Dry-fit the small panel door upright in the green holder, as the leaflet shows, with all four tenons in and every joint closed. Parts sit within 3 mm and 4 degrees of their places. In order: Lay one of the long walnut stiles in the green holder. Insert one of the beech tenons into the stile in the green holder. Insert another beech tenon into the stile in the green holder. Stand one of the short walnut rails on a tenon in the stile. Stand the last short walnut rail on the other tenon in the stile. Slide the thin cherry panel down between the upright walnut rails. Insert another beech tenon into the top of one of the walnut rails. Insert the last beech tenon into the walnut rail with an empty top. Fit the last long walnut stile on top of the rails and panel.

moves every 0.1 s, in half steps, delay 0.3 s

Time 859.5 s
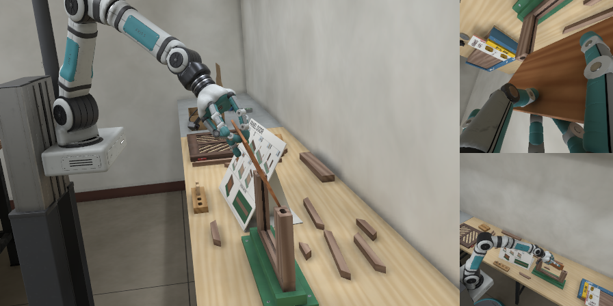C516 R501574530552569450584450519000t500492645i589471645m506507647r495506647l411471645e395487618

R509494504500500509500t504532472
R510494501500500509500t504532472
R510496501498500508500t504532472
R510496501498500508500t504532472
R508496502499500507500t504532472
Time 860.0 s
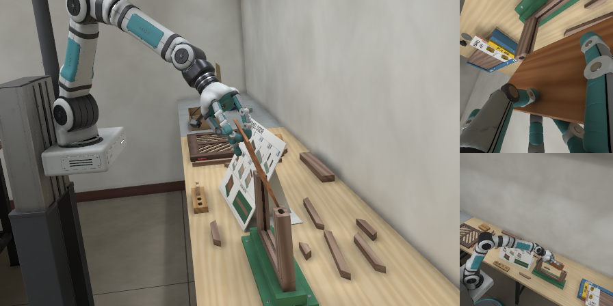C516 R503573531548572450587455519000t500492645i589471645m505507647r495506647l411471645e398489617

R508496502499500507500t504532472
R508496502499500507500t504532472
R510496501498500508500t504532472
R511498503498500508500t504532472
R511500503499500507500t504532472
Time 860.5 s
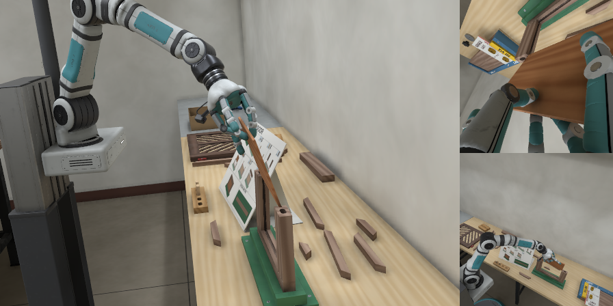C516 R506573531543575449590461519000t500492645i589471645m505507647r495506647l411471645e400490617

R508500502500500509500t504532472
R508502502500500509500t504532472r525465455
R510502501499500507500t504532472
R510502501498500508500t504532472
R510504501499502510500t504532472m478475473
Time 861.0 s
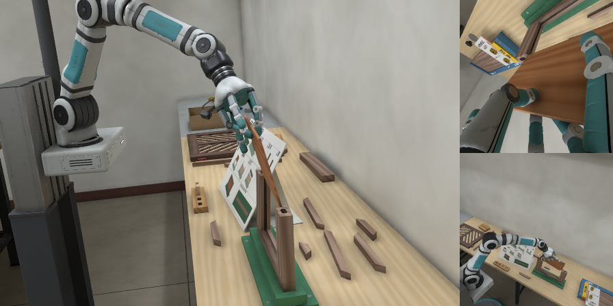C516 R509572532536578449593470520000t500492645i589471645m505507647r495506647l411471645e405492615

R511506503500502509500t504532472
R510506501499500507500t504532472
R496498500499500498500t504532472
Rt504532472
Rt504532472
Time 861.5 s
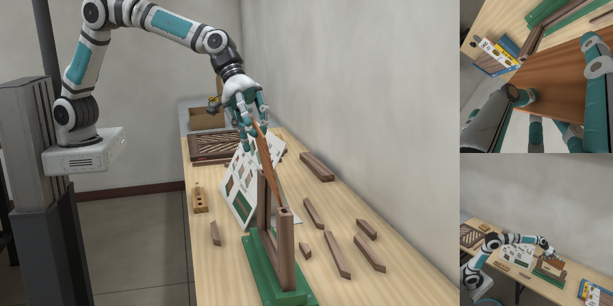C516 R512572532530579447595477520000t500492645i589471645m505507647r495506647l411471645e409495614

Rt504532472
Rt504532473
Rt504532473
Rt504532473
R498494501t504532472
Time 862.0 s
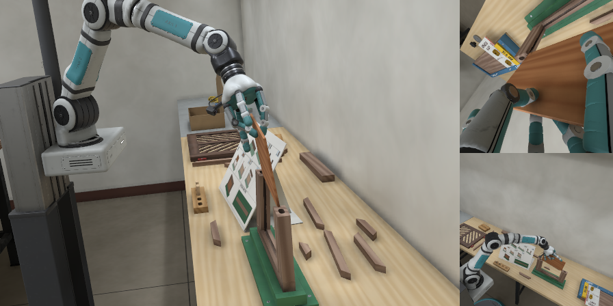C516 R512572532531579447595476520000t500492645i589471645m505507647r495506647l411471645e408494615

R498492501t504532472
R494490501501500497500t504532472
R488490499499500494500t504532472
R483490498499498489500t504532473
R477490499499498485500t504532473
R470494500498498480500t504532473
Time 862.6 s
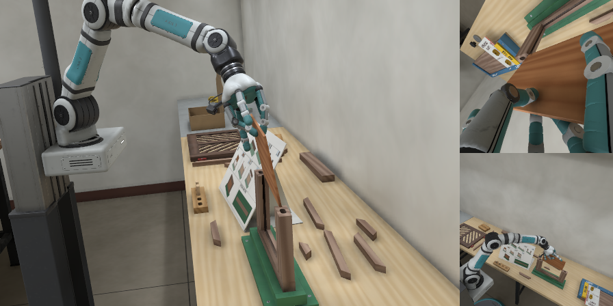C516 R511571532532579448595475520000t500492645i589471645m505507647r495506647l411471645e407493615

R468496499498498480500t504532473
R471498497498498480500t504532472
R477498499499498482500t504532472
R481498499501500488500t504532472
R487498500499500494500t504532472
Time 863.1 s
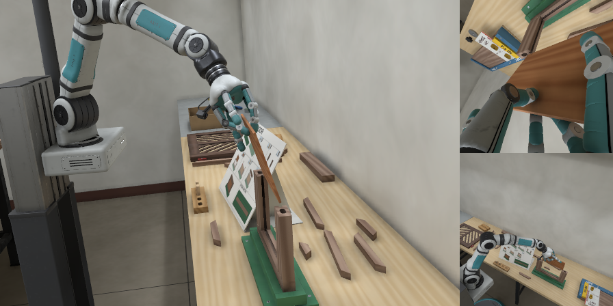C516 R505570531545572447589461522000t500492645i589471645m505507647r495506647l411471645e397488618

Rt504532472
Rt504532472
Rt504532472r525465454
Rt504532472
Rt504532472
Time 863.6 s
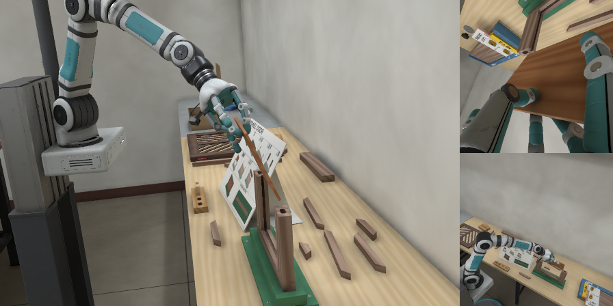C516 R502570531550568447586454522000t500492645i589471645m505507647r495506647l411471645e395487619

R496500500504498500500t504532472
R497506499507498501500t504532472
R498508501t504532472
R498508501t504532472
R496508502t504532472
R496506502t504532472
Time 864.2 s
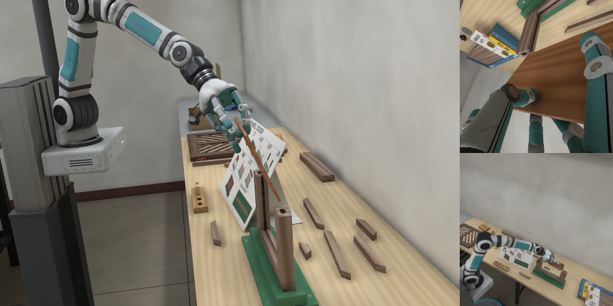C516 R502571531550570450586454522000t500492645i589471645m505507647r495506647l411471645e395488618

R496502500t504532472
R494500501t504532472r526465454
R491498500t504532472
R491498500t504532472
R494500501t504532472
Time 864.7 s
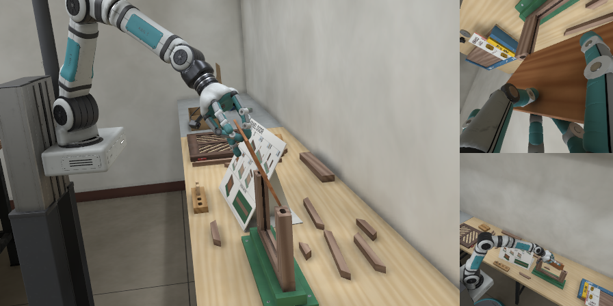C516 R502573531550570450586454522000t500492645i589471645m505507647r495506647l411471645e396488618

R494500501t504532472
R498498501501500502500t504532472
R505496502501500506500t504532472
R508496502500500509500t504532473m478475473
R508494502498500508500t504532473
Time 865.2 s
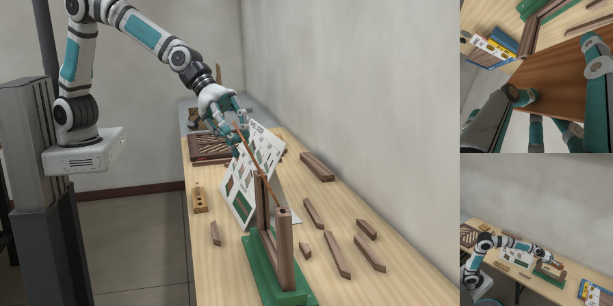C516 R501574531550570450586454522000t500492645i589471645m505507647r495506647l411471645e395488618

R508494502498500508500t504532473
R510494501499500507500t504532472
R510496501499500507500t504532473
R510496501498500508500t504532473
R508496502499500510500t504532473
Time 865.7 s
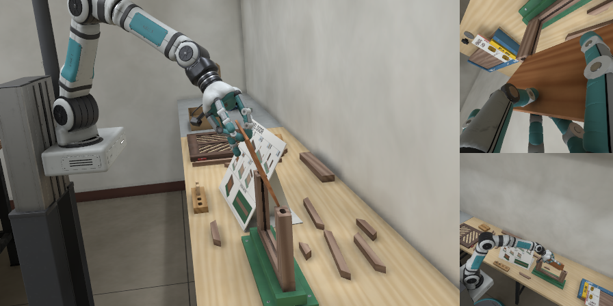C516 R504573531545573449589461522000t500492645i589471645m505507647r495506647l411471645e399489617

R508496502500500509500t503532473
R510498501499500507500t503532473
R510500501499500507500t504532473
R510500501499500507500t504532473
R510500501499500507500t504532473
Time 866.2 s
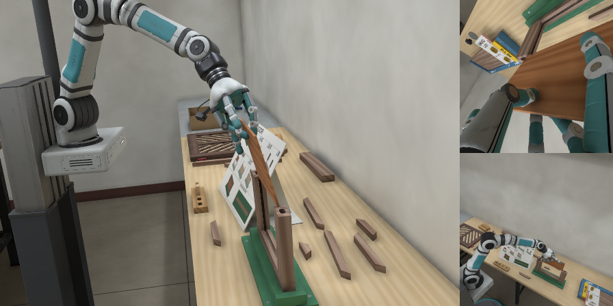C516 R507572531539576448592468522000t500492645i589471645m506507647r495506647l411471645e402491616

R510500501499500507500t504532473
R510500501500500509500t504532473
R509500500500500509500t504532473
R509500500499500507500t504532473
R509500500499500507500t504532473
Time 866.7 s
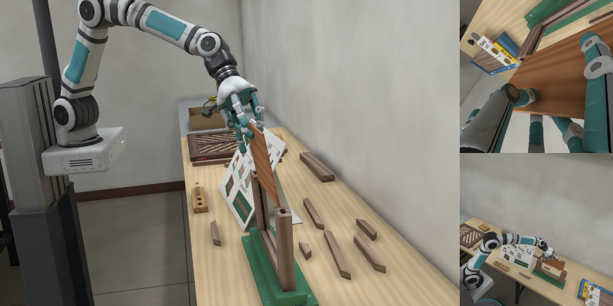C516 R510573532533578448594475523000t500492645i589471645m506507647r496506647l411471645e407493615

R510500501499500507500t504532473
R510502501499500507500t504532473
R512500501499500507500t504532473
R510502501499500507500t504532473m478475472
R509500500499500507500t504532473
